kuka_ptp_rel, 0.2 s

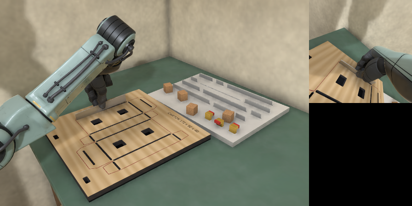R joints 2 13 104 41 -103 -68, 547 116 46, 6 5 -100, 18 98 6, 0, tips 19 48 148, 31 64 149, 8 64 149, -13 52 67. Torso joints 623. Base. Camera 142 -534 447, 61 63 -48, 70 -71 -5

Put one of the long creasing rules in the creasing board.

PTP_REL {A1 0.19, A2 0.36, A3 -1.19, A4 0.24, A5 -0.27, A6 0.05}
GRIP(0.4)
